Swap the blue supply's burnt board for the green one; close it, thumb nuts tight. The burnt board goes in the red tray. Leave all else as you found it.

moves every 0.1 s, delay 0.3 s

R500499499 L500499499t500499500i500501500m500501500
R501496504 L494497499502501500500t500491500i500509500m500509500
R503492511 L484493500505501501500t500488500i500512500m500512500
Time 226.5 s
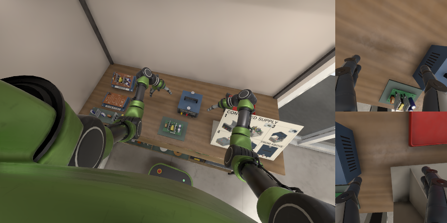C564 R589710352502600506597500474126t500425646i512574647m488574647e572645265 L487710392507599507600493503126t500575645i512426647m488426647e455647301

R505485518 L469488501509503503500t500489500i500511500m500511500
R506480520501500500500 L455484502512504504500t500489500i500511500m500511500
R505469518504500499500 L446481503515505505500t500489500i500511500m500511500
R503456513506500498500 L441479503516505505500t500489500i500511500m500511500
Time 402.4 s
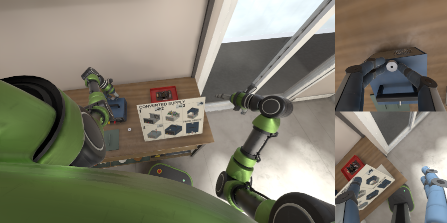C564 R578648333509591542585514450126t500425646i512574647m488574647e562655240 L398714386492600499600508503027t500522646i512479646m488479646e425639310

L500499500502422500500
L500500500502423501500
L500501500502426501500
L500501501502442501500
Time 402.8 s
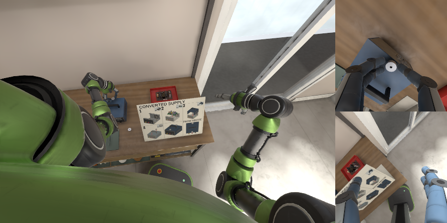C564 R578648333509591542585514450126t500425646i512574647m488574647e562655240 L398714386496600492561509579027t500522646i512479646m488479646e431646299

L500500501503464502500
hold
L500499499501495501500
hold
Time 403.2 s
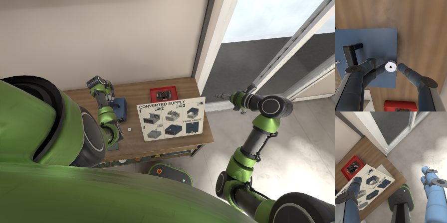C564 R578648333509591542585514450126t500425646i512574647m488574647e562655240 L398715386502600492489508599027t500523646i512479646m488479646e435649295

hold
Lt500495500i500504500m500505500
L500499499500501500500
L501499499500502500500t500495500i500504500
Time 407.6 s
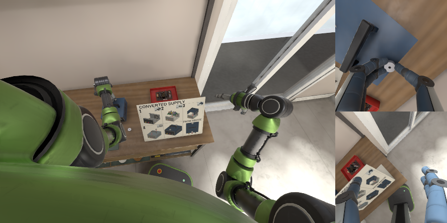C564 R578648333509591541585514450126t500425646i512574647m488574647e562655240 L398715386504600494441507580014t500516644i512485646m488484646e437649295

L500496498500434500500
L500498498500427501500t500501499m500499499
L499498498500424502500
L499499498499423502500t500501500i500498500m500499500
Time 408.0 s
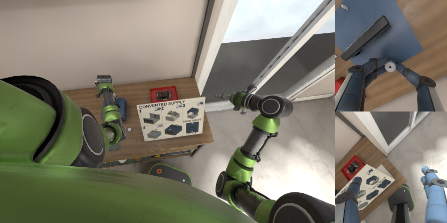C564 R578648333509591542585514450126t500425646i512574647m488574647e562655240 L398714386507600496415508552020t500519645i512483646m488481646e438648297

L500498498499423501500t500502501i500497501
L500498497499423501500t500503502m500498501
L501498497499423500500t500502501
L501498496499424500500i500499500
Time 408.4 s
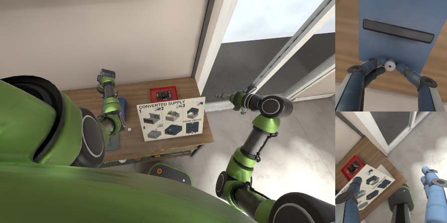C564 R578648333509591542585514450126t500425646i512574647m488574647e562655240 L398714386507600504409508460023t500520644i512481646m488480646e435642309

L502498497499424499500t500501500i500499500
L502498497499424499500
L502498497499423499500
L503498497499423499500
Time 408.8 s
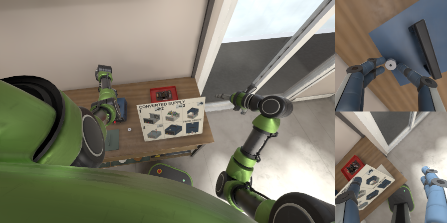C564 R578648333509591542585514450126t500425646i512574647m488574647e562655240 L398714385502600508461508408026t500522645i512479647m488479647e432635317

L503498498499423499500
L503498498500423498500
L502498499501423498500
L502499499501423499500
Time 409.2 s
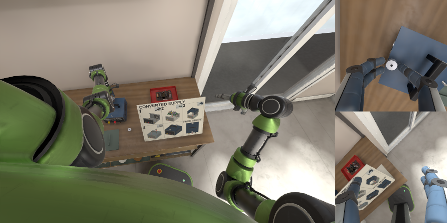C564 R578648333509591542585514450126t500425646i512574647m488574647e562655239 L398714385495600506554508416027t500523645i512479647m488479647e424630321

L502498500501423499500
L502498500501423499500
L502498500502423499500
L501499500502423499500
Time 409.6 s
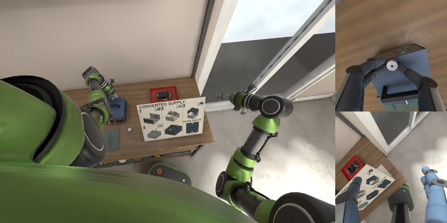C564 R578648333509591542585514450126t500425646i512574647m488574647e562655240 L398714386492600501597508477027t500523645i512479647m488479647e424634316

L500501499505423497500
L500502499507427495500
L500502499508448496500
L500500500506471498500
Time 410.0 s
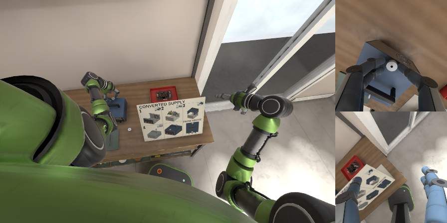C564 R578648333509591541585514450126t500425646i512574647m488574647e562655240 L398714386495600494573508568027t500523645i512479647m488479647e429644302

hold
hold
hold
L501499499500500500500
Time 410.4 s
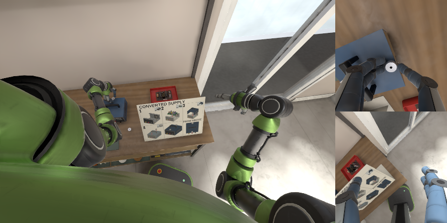C564 R578648333509591542585514450126t500425646i512574647m488574647e562655240 L398715386500600499537500593027t500523645i512479647m488479647e432648295

L501499498
L501499498t500495500i500505500m500505500
L502500499500501500500
L502500500500502500500t500495500i500505500m500505500
Lt500495500i500505500m500505500
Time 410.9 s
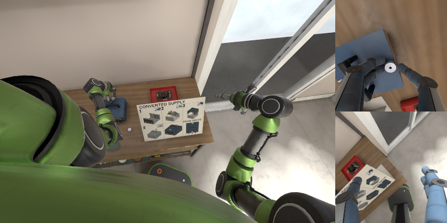C564 R578648333509591542585514450126t500425646i512574647m488574647e562655240 L398715386500600500535500594027t500523645i512479647m488479647e433649294

L501499500500503500500t500493497i500505498m500505498
L501499499500505500500t500479490i500517493m500517493
L501499499500518500500t500468480i500528486m500527486
L501499498500539500500t500465477i500530484m500530484
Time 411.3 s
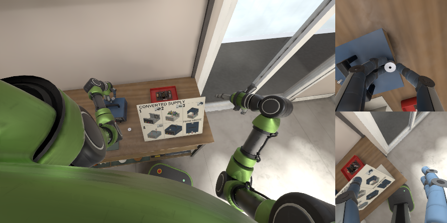C564 R578648333509591542585514450126t500425646i512574647m488574647e562655240 L399715386500600500537500593017t500517646i512483647m488483647e433648295

L501498498500558500500m500531484
L501498497500570500500
L501498497501575499500
L501498497500576498500i500527486
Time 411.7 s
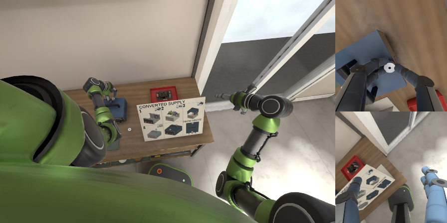C564 R578648333509591541585514450126t500425646i512574647m488574647e562655240 L399716386499600499560501580011t500514644i512487645m488485646e429646299

L500497498500576498500
L500497498499576499500
L499497498500576500500
L499497498501576501500
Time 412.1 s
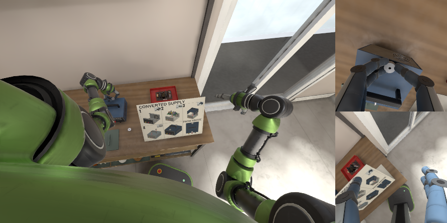C564 R578648333509591542585515450126t500425646i512574647m488574647e561655240 L399716386499600500599501510011t500514644i512487645m488485646e422635313

L499497498501576502500
L499497498501576502500
L498497499499576501500
L498497500497576500500
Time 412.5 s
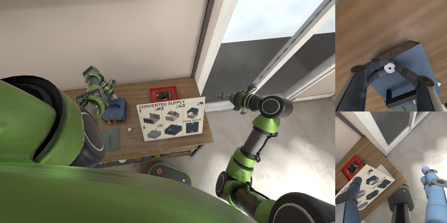C564 R578648333509591542585514450126t500425646i512574647m488574647e562655240 L399716386499600502573502432011t500515644i512488645m488485646e421624326

L498497500496571501500
L499497500497562501500
L499497501498554502500
L499497501499549502500
